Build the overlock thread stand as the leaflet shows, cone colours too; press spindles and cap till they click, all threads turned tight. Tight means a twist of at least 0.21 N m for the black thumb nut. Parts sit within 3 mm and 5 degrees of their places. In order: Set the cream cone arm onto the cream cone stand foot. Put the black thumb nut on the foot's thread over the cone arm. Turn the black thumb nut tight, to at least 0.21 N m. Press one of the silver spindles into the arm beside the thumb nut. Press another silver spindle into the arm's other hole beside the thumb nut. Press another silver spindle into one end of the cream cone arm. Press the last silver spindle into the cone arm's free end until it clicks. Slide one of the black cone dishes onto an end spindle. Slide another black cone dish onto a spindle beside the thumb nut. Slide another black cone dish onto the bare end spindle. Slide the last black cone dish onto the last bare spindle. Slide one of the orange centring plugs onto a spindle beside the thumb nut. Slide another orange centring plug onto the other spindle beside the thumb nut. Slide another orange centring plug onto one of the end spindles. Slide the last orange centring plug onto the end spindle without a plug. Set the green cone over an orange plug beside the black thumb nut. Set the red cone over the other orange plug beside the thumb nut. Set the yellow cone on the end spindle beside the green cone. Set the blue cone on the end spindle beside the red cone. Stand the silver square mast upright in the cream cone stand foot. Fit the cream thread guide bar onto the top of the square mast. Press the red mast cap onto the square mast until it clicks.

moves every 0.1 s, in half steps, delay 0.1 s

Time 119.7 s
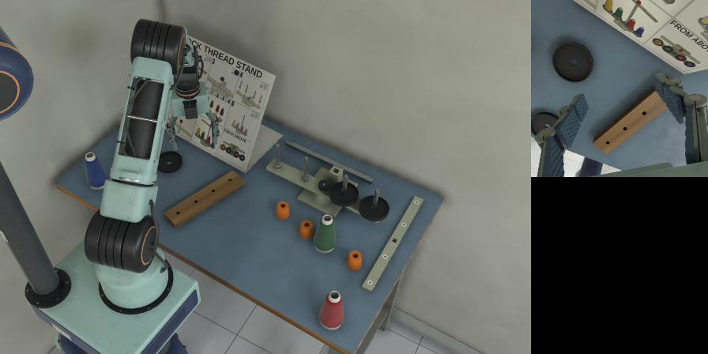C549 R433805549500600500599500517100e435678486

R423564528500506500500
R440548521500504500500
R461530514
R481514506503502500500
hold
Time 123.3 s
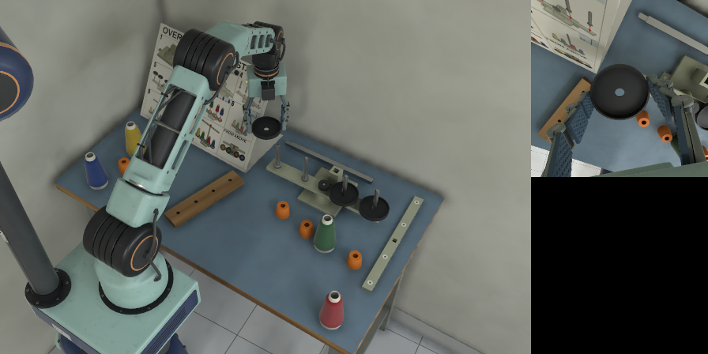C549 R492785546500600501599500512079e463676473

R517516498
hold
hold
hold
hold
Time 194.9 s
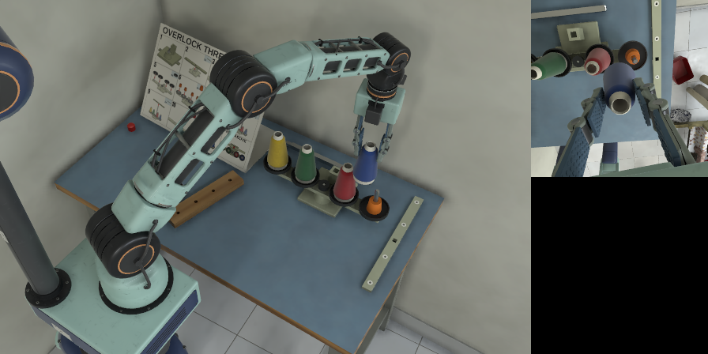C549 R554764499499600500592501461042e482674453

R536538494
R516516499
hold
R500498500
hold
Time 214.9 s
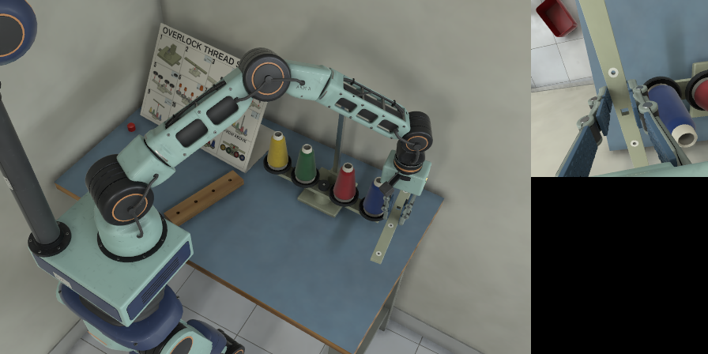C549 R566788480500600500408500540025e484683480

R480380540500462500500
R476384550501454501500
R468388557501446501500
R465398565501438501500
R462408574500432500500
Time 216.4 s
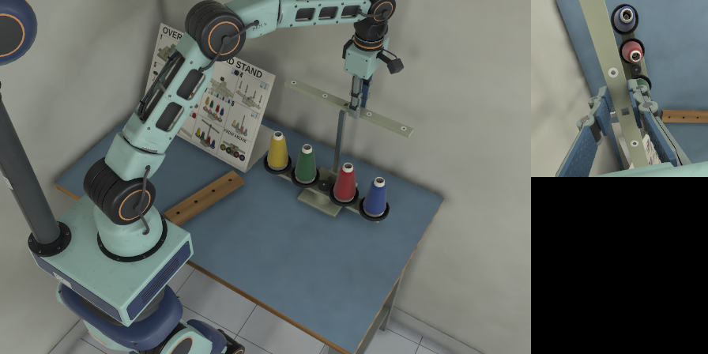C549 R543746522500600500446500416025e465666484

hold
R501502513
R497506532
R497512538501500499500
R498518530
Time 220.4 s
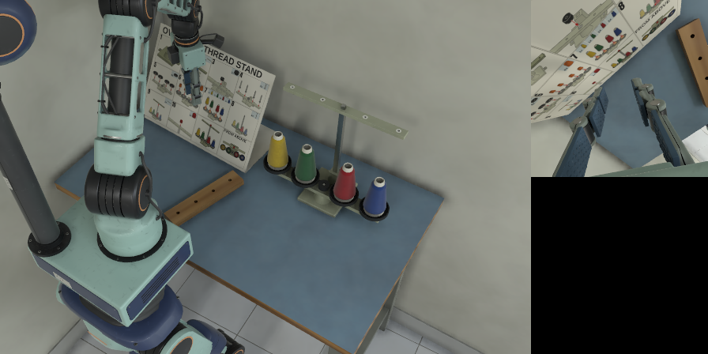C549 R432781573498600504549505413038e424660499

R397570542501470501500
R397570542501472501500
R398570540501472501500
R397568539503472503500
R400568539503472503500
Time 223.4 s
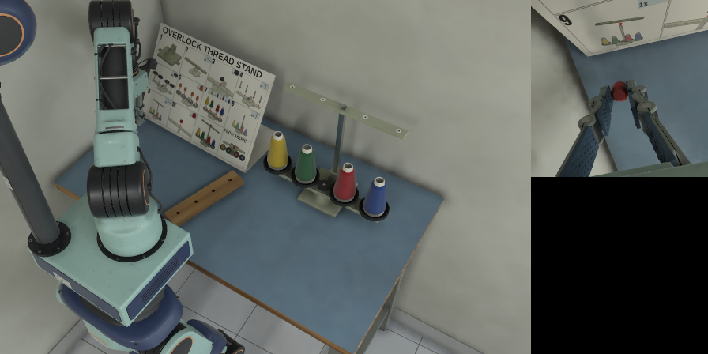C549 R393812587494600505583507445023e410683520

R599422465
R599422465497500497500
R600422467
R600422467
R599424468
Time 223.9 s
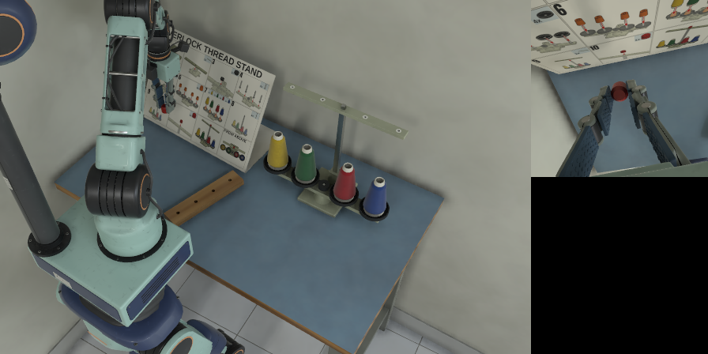C549 R420791578495600504583506445023e424666507

R600422467
R599422465
R600422467497500497500
R600422467
R600420467
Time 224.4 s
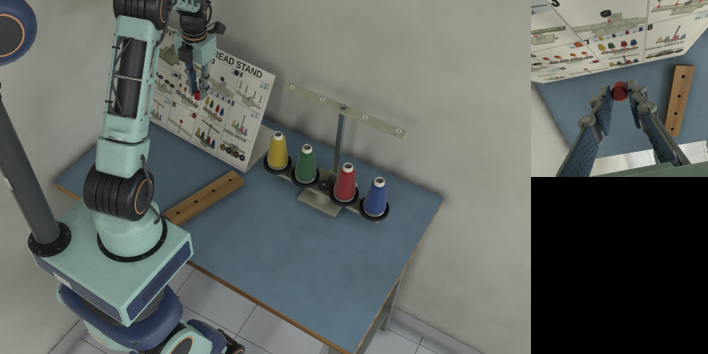C549 R447770568496600503583505445023e433656492

R600422467
R602422465499500499500
R604426465
R609436464497500497500
R613450463
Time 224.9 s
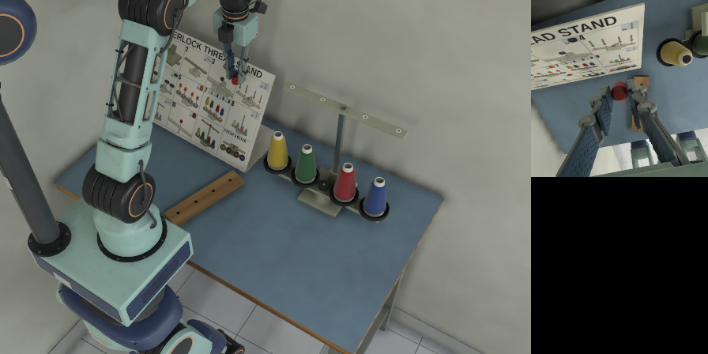C549 R475749559497600502583504445023e440652483

R617466462
R620476459
R625484458499500499500
R625492458
R623500459500500497500
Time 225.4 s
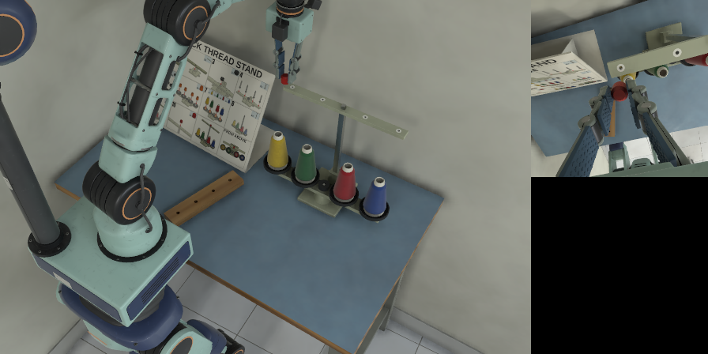C549 R507743548498600501583503445023e452657482

R623502459499500496500
R616506460
R604508465
R579508476
R551504485
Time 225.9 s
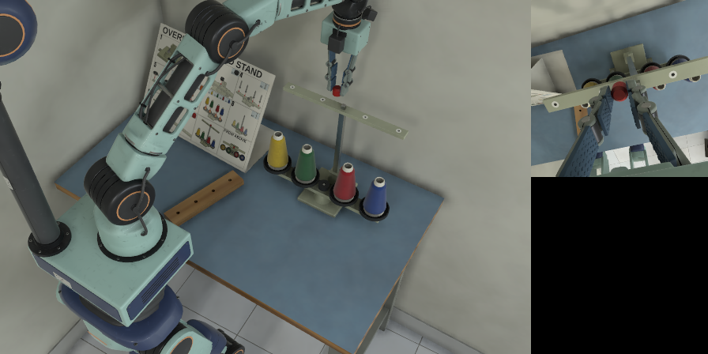C549 R536744538499600500583501445023e468668483

R524502491
hold
hold
hold
R492504491504500504500
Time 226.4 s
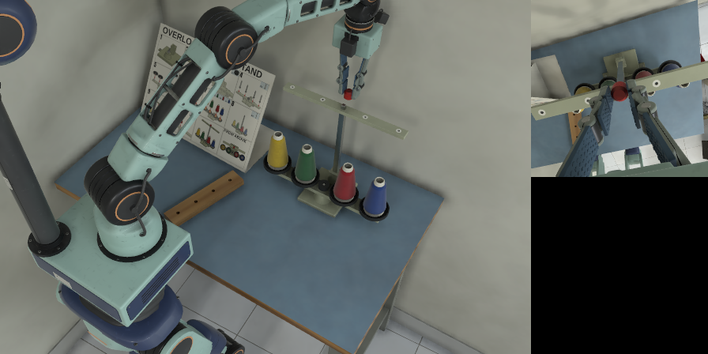C549 R539745537500600500584500445023e470670483

R486508483507500507500
R488510481507500507500
R492514488503500506500
R496518496501500504500
R499516499
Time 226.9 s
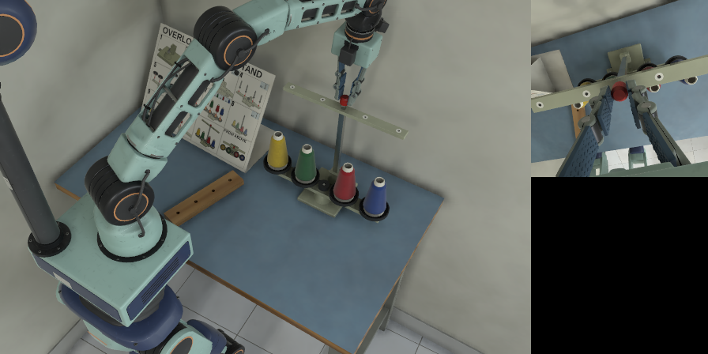C549 R537748533494600504583507445023e470667480

R501510499
hold
hold
hold
R500508500
R500518500
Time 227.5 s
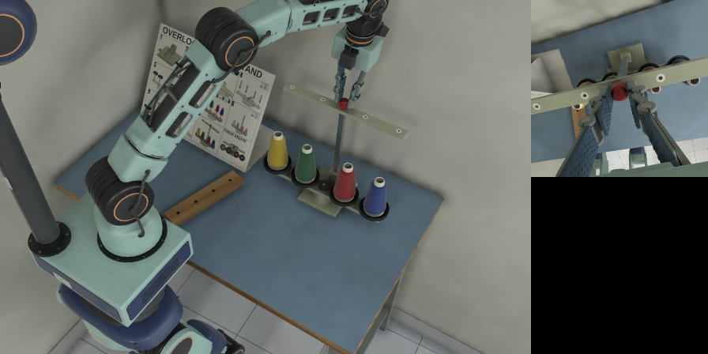C549 R537750533494600505583508445023e471668480

R500522500
R500524500
R499524501
hold
hold
R500514500
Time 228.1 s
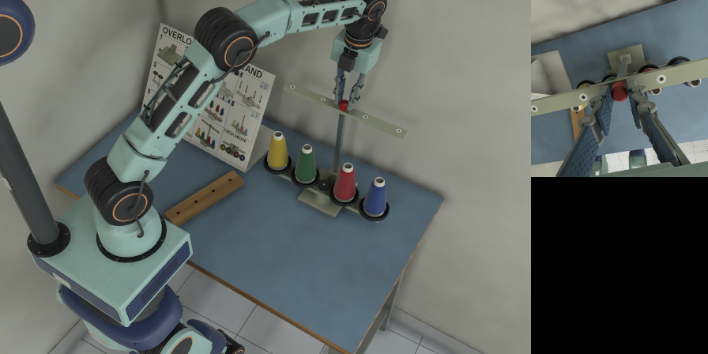C549 R537751533495600505583507445023e471668480

R500504500499500501513
R500502500
hold
R500500500
R500496500
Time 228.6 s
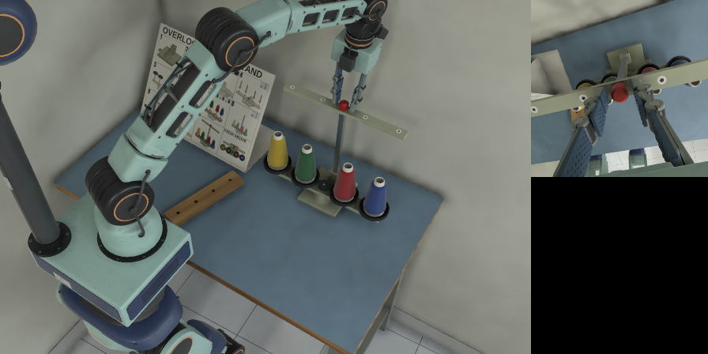C549 R537751533494600504583507445036e471668480

R500480500
R496464498
R483456488
R465460475500500500524
R439468455
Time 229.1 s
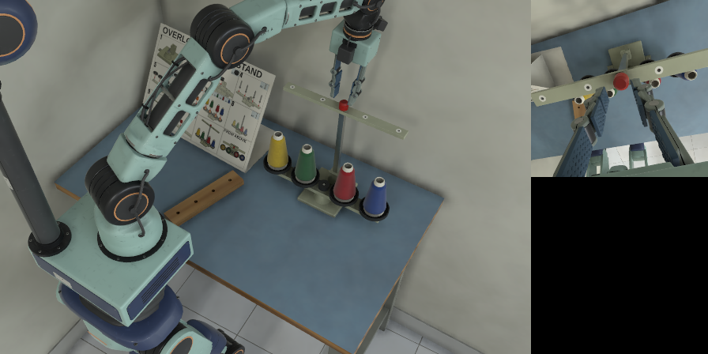C549 R534743531495600504583507445036e466663477

R419476439
R413480436
R421482442
R441488457
R463492472
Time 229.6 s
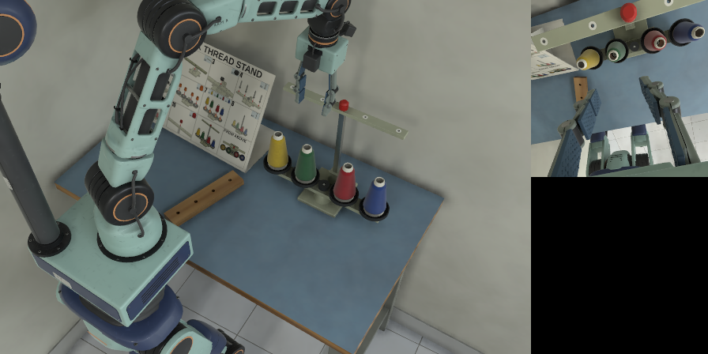C549 R513737516495600505583507445060e447647463

R482496487
hold
hold
hold
hold
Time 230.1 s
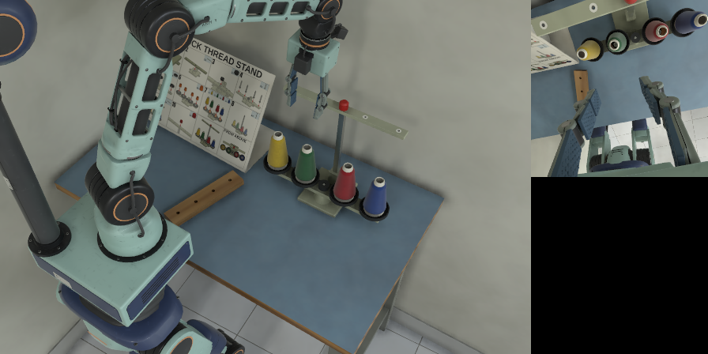C549 R511737514494600504583507445060e445646462

hold
hold
hold
hold
hold
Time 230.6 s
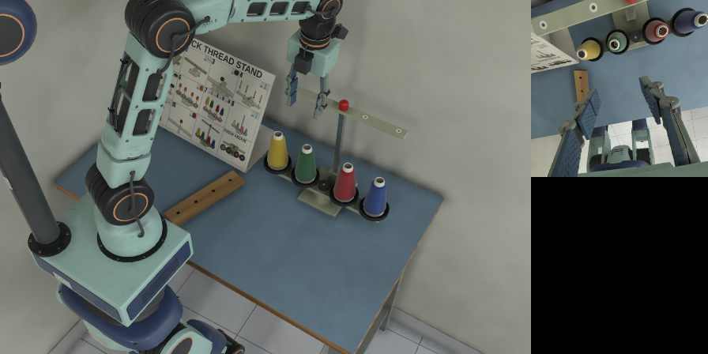C549 R511737514494600504583507445060e445646462

hold
hold
hold
hold
hold
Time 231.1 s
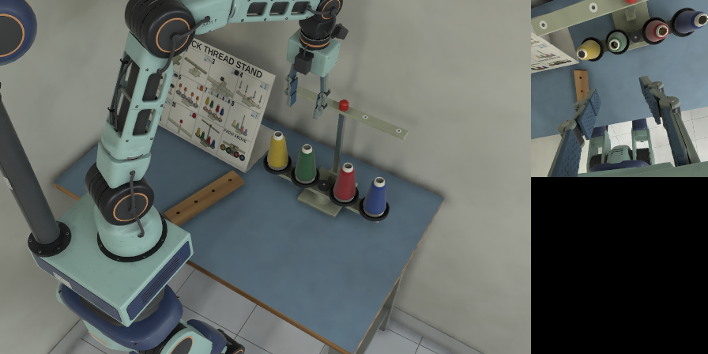C549 R511737514494600504583507445060e445646462

done
